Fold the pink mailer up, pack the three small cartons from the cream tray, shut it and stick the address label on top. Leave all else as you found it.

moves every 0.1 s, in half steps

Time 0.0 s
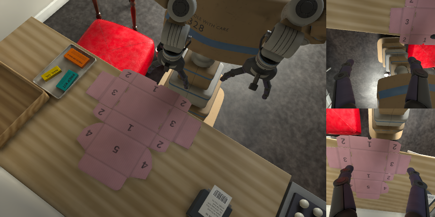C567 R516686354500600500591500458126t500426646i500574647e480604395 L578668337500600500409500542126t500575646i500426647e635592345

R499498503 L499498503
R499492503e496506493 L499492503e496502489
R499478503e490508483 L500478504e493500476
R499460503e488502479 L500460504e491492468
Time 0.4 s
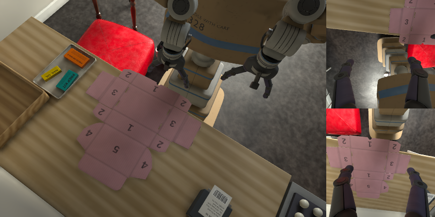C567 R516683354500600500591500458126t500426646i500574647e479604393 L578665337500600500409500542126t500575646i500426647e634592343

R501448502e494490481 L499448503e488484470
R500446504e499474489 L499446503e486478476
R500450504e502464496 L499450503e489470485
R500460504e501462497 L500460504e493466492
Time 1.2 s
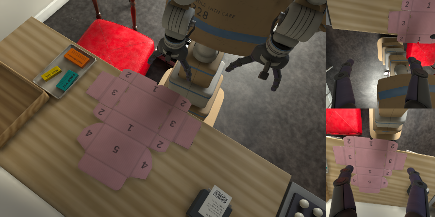C567 R516671354500600500591500458126t500426646i500574647e478596391 L578653337500600500409500542126t500575646i500426647e632583337

hold
hold
B501497499
B505487496
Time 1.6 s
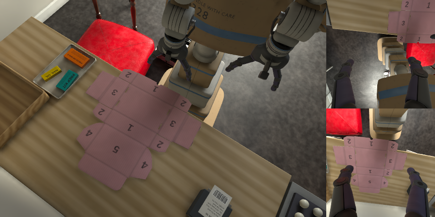C567 R516670354500600500591500458126t500426646i500574647e478596391 L578653337500600500409500542126t500575646i500426647e632583337

B511472492
B516458488
B518450485
B519448485
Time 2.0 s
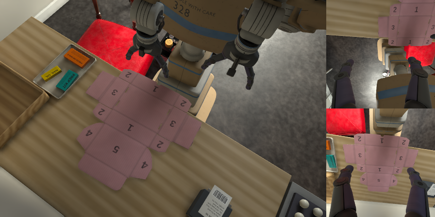C567 R493671357500600500589500454126t500426646i500574647e460596395 L555653339500600500411500546126t500575646i500426647e612583337

B517454487
B513465490
B507480494
hold
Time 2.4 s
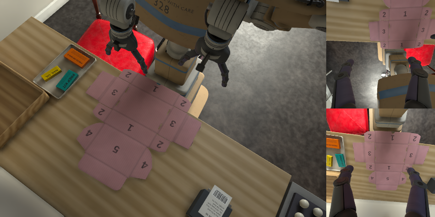C567 R479671361500600500588500452126t500426646i500574647e445596400 L540653340500600500412500548126t500575646i500426647e596583337

hold
hold
hold
hold
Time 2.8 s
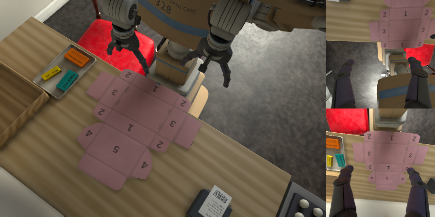C567 R480670360500600500588500452126t500426646i500574647e444596400 L541653340500600500412500548126t500575646i500426647e595583337

hold
hold
hold
Lt500499501i500501500
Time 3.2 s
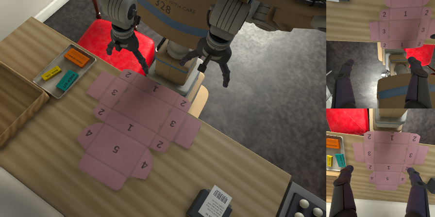C567 R480671360500600500588500452126t500426646i500574647e444596400 L541653340500600500412500548126t500575646i500426647e595583337

Lt500479508i500508504
Lt500446510i500530510
Lt500417500i500555509
Lt500404476i500555506
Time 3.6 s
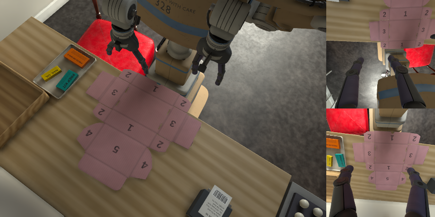C567 R480671360500600500588500452126t500426646i500574647e444596400 L541653340500600500412500548034t500511655i500460657e595583337

Li500537501
Lt500465479
Lt500486491i500515499
Lt500490492i500522495
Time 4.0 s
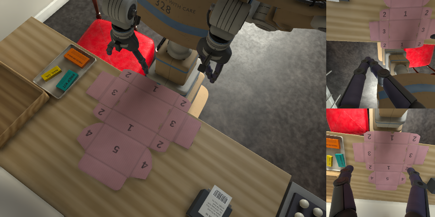C567 R480671360500600500588500452126t500426646i500574647e444596400 L541653340500600500412500548000t500478643i500467658e595583337

Lt500502498i500527483
Lt500514501i500523464
Lt500523501i500517456
Lt500522503i500514463
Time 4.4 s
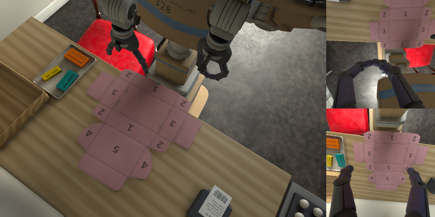C567 R480671360500600500588500452126t500426646i500574647e444596400 L541653340500600500412500548000t500486641i500475639e595583337

Lt500512502i500512472
Lt500505500i500499491
Lt500501500i500499495
Rt500501501i500499500 Li500500497
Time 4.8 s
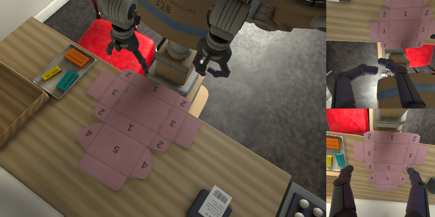C567 R480671360500600500588500452126t500426646i500574647e444596400 L541653340500600500412500548000t500502645i500487610e595583337

Rt500515506i500492504 Lt500500501
Rt500548510i500470509 Lt500499501i500501499
Rt500579503i500445509
Rt500596481i500445506
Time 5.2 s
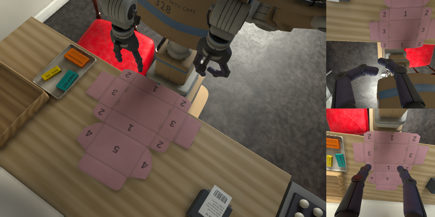C567 R480671360500600500588500452040t500483656i500540656e444596400 L541653340500600500412500548000t500501646i500488609e595583337

Rt500574473i500462501 Lt500499500i500501499
Ri500483499
Rt500514491i500485498
Rt500509492i500478495
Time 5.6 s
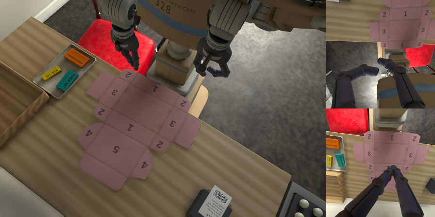C567 R480671360500600500588500452000t500523643i500532658e444596400 L541653340500600500412500548000t500500646i500488608e595583337

Rt500496499i500474483
Rt500487500i500479464
Rt500478501i500484455
Rt500481502i500487464
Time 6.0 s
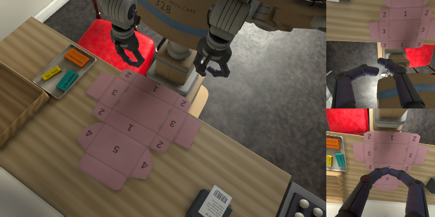C567 R480671360500600500588500452000t500507644i500516627e444596400 L541653340500600500412500548000t500500646i500489608e595583337

Rt500487502
Rt500495501i500501494
Ri500501496
R499502498500494500500t500499501i500500496 L499502505500494500500
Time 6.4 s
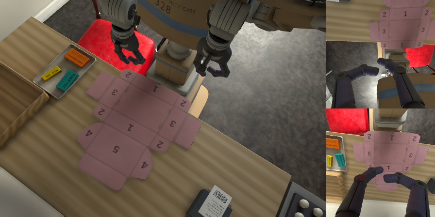C567 R480671360500600500588500453000t500498645i500513612e444596400 L541653340500600500412500547000t500500646i500489608e595583337

R495516487496468500500i500499496e505492504 L494516517500468500500e498496504
R491530473492440498500e505484509 L490530527501442502500e499492510
R487534466491424496500t500501501i500499499e502494503 L488538535503428501500e496492509
R488534463491422496500i500499499e497510495 L488538535504426502500e491504496
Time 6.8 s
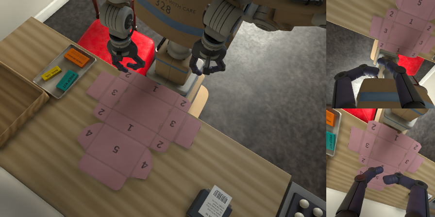C567 R479676355502600497599498485000t500499645i500513609e445594400 L539658344500600501401499516000t500500646i500489608e595582338

R488536463489422497500t500501501i500498499e493520488 L487540533504426502500e484514484
R488538463487422498500e492524486 L488540535504424502500
R488538463489422497500e492526486 L488538535503424501500
R488536463490424499500 L488538535503426501500
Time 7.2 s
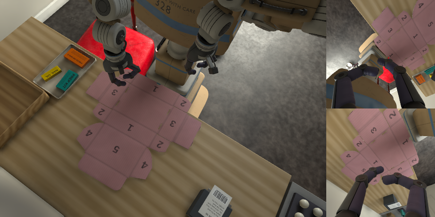C567 R476685346507599492589497545000t500500646i500511608e444598398 L536668351498600502409499458000t500500646i500489608e591585335

R489536465490424499500 L488538535503426501500
R489536465487424498500 L489538534505426501500
R490538466487424498500 L489538534505426501500
R489540469487424501500 L488538535504426500500
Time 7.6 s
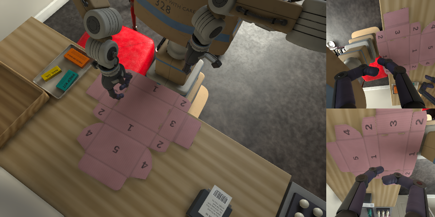C567 R474693338513599491553501585000t500500646i500511608e445603395 L534677358496600503441500419000t500500646i500489608e584589332

R491542473487426501500 L488538535504426500500
R492544474485424502500 L487540533504424500500
R492544477482424501500e498538485 L489540529505426501500
R494546481480426502500e492544486 L491540528505428501500
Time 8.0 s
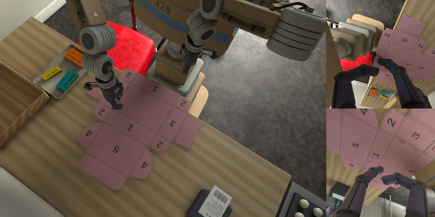C567 R472703332518598489502511599000t500500646i500511608e446609392 L531685364494600504490503401000t500500646i500489608e576594331

R495550482479424503500e488552486 L493544527506426499500
R496548484479426503500e489552488 L492542523506426499500
R494550485479426503500e493554488 L493544520506426499500
R494550485479428503500e494556490 L495546519506426499500
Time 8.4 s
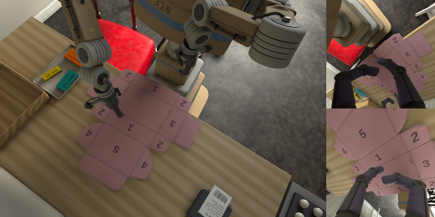C567 R471714328523596486452524584000t500500646i500511608e443619389 L529695368493600505541507409000t500500646i500489608e568600330

R496550484479424503500e500562488 L497550518507426501500
R495546487480432502500e504556491 L497548515507428501500
R498528492488458502500 L497548515507426501500
R499508498494484501500 L495548515508426498500
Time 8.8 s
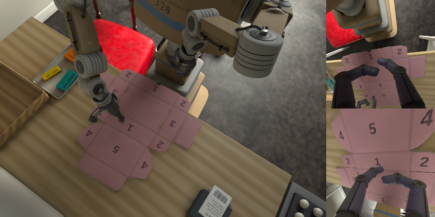C567 R470722325527595485424530558000t500500646i500511608e444629388 L528705371491599505581511442000t500500646i500489608e561609329

L496548516508426498500
L497548515508426498500
L496548514509428500500
L496548514509428500500
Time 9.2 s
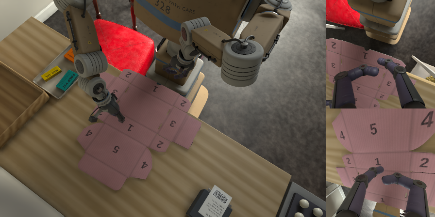C567 R470721325527595485424531557000t500500646i500511608e443629388 L527716374489599507599511490000t500500646i500489608e556619328

L496546514508430498500
L496540514506438499500e495570491
L499528510504456500500e506578487
Le510548490
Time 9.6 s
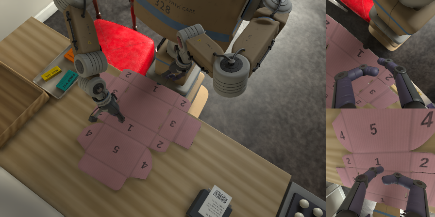C567 R470722325527595485424531557000t500500646i500511608e443629388 L526724376488599507595510528000t500500646i500489608e554632327

R502498503
hold
hold
L501498502500500500500
hold
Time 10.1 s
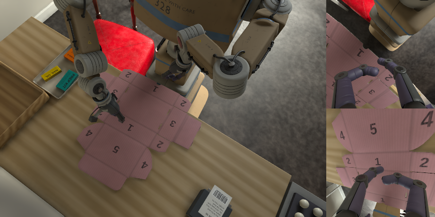C567 R470721325527595485424531557000t500500646i500511608e443629388 L526724376488599507595510528000t500500646i500489608e554634327

R503496505
hold
hold
R499496503
hold
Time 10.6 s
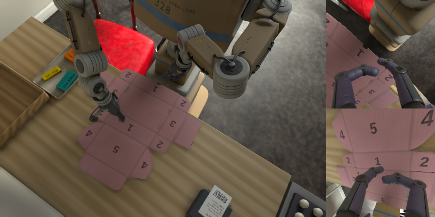C567 R471721326527595485424531557000t500500646i500511608e443628388 L526724376488599507595510528000t500500646i500489608e554634327

R501508502 L501510502
R501540502 L501548502
R502566503e514564492 L500582500
R502566503e515566494 L500594496
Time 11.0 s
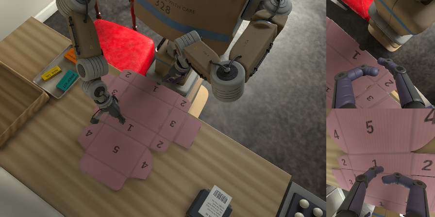C567 R471729326527595485424531557000t500500646i500511608e444635387 L526733375488599507595509528000t500500646i500489608e555643327

R502548503e514552497 L496578489
R500536504 L487548473
R499524503 L481514463
R501510502 L486498476
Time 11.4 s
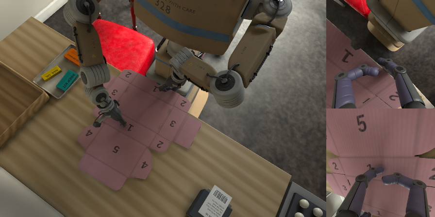C567 R471737326528595485424531557000t500501645i500511608e446642387 L524744370488599507595510528000t500500646i500489608e558651326

hold
Lt500499500
hold
hold
R499512505t500498502 L497488499t500498500
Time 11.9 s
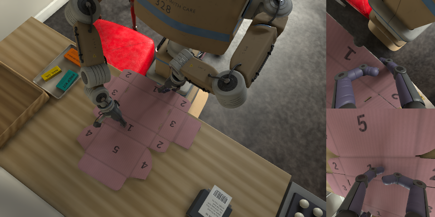C567 R471737325528595484424531557000t500501645i500511608e446642387 L523744369488599507595510529000t500501646i500489608e559650326

R499514505 L496476498
R499516505t500498503 L496452498t500497499
R499518505 L496430498
R497518506t500497503 L493414492t500496498e500426491
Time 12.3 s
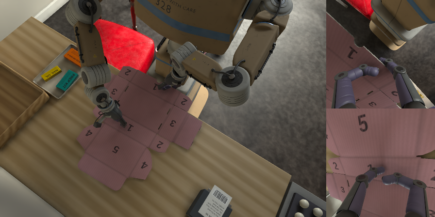C567 R471737325528595484424532557000t500502644i500511608e447643387 L523734369487599507595510528000t500501647i500489608e559644325

Rt500496504 L489404485t500496498
Rt500495504 L482396476
L474390466t500497499
Rt500495504 L470394455t500497499
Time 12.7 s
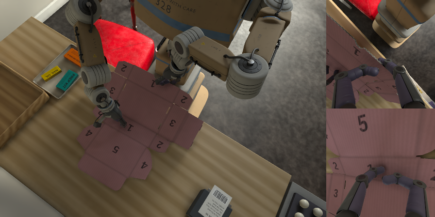C567 R471737325528595484424532557000t500502645i500511608e446643387 L519713363487599506595510528000t500499646i500489608e561628323

Rt500495505 L465402446
Rt500494505 L459408436
L454418432e513440511
Rt500493505 L451432427t500498499e503434521
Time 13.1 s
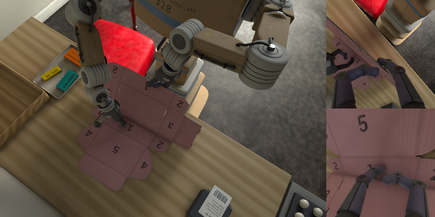C567 R471736325528595484424532557000t500502645i500511608e446642387 L510696349488599507595510529000t500499646i500489608e566615324

L450442420t500499499e493444525
Rt500492505 L454456423
L457468428
Rt500492505 L464478437
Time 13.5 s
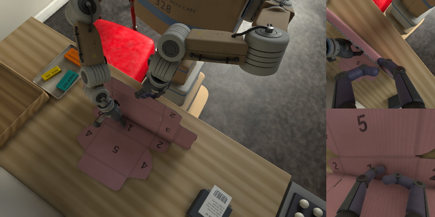C567 R471736325528595484424532557000t500501645i500511608e446642387 L501688334488599507595509528000t500500646i500489608e563607328

L471486450
Rt500492505
L501498502
L520506535
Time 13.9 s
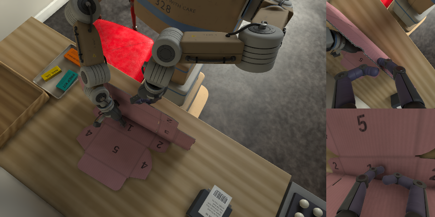C567 R471736325528595484424532557000t500501646i500511608e446642387 L499687330488599507595510529000t500499646i500489608e560607330

Rt500491505 L535514561
L547528582
L549538590e518518483
R500518504 L550554591t500501500e506526487
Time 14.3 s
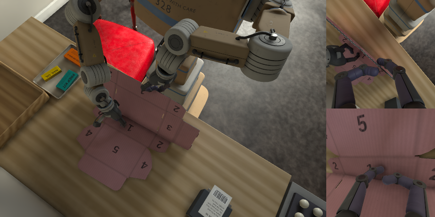C567 R471736326528595484424532557000t500500646i500511608e446642387 L508694347487599506595510528000t500499645i500489608e565610326

R500516504t500491506 L547562586e494536490
R500514504 L541570576e483544494
R501508506 L535570565
R506486519t500491505 L529568550t500500501
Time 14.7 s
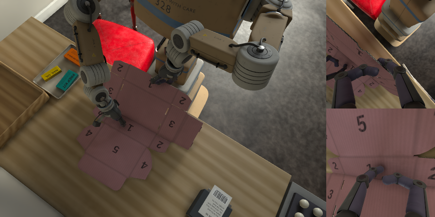C567 R470736326527595484424531557000t500499648i500511608e446642387 L516708361488599506595510529000t500500646i500489608e563618325

R516462537t500491504 L523562540e480560497
R526444554t500499500 L517546530
R530444568t500505497 L512528521
R537466580t500507496 L507512512
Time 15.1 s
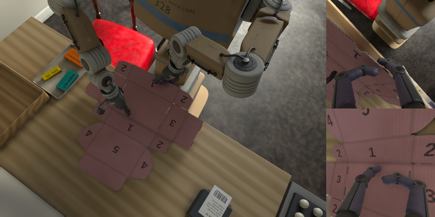C567 R475727337527595484424531557000t500495649i500511608e436633391 L519717366488599507595510528000t500500647i500489608e559627325

R537492580t500506496 L503504505
R527510560 L501504502
R516518537 L502510503
R512522521 L506528510
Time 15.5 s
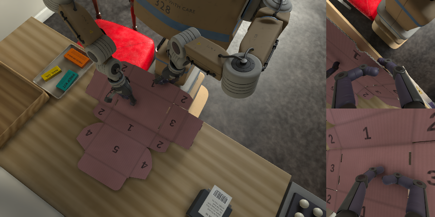C567 R480729348527595484424531557000t500500646i500511608e431633394 L519719366488599507595510528000t500500647i500489608e559628325

R510524517 L509546516
R509526516 L509554516
R506526515 L506550510t500498499
R505530513t500500501 L502538503t500497498
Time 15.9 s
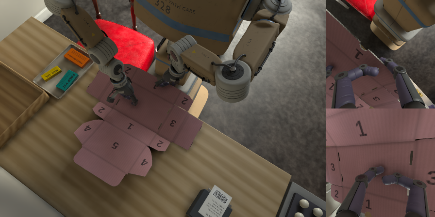C567 R481734349527595484424531557000t500500645i500511608e431636394 L521730369488599507595510529000t500503648i500489608e557637326

R504532511 L500524500
R503530510 L497502495t500495497
R502526508 L496488493
R500522509t500499502 L497484495t500495497
